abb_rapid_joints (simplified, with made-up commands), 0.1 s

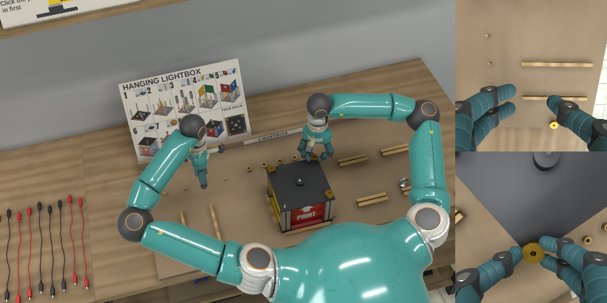R joints 126 53 -69 103 -74 98 -156, 467 -59 167, 1 0 -100, 57 82 0, 17, tips 0 -17 145, 12 17 146, -12 17 146. L joints 118 91 -62 109 -69 105 -132, 455 304 205, 0 0 -100, -100 3 0, 34, tips 0 26 145, 12 -25 147, -12 -25 147. Torso joints 362. Base. Camera -558 350 1549, 63 -8 -77, -22 -97 -8
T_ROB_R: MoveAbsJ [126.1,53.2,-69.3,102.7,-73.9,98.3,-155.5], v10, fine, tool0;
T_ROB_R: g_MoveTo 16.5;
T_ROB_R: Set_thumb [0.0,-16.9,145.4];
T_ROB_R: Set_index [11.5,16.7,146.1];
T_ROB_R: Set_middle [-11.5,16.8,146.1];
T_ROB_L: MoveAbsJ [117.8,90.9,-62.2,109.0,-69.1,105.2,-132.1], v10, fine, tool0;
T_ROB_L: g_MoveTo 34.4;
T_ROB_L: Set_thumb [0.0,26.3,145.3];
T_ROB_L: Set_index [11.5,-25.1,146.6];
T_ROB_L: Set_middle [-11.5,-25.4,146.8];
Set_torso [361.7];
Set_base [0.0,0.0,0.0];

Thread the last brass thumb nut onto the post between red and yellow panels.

T_ROB_R: MoveAbsJ [125.7,53.2,-69.4,102.9,-74.3,97.9,-155.5], v40, fine, tool0;
T_ROB_R: g_MoveTo 1.8;
T_ROB_R: Set_thumb [0.0,-11.8,143.3];
T_ROB_R: Set_index [11.5,12.8,145.2];
T_ROB_R: Set_middle [-11.5,11.8,145.1];
T_ROB_L: g_MoveTo 34.8;
T_ROB_L: Set_thumb [0.0,26.6,145.2];
T_ROB_L: Set_index [11.5,-25.7,146.5];
T_ROB_L: Set_middle [-11.5,-25.6,146.8];
Set_base [0.0,-0.1,0.0];
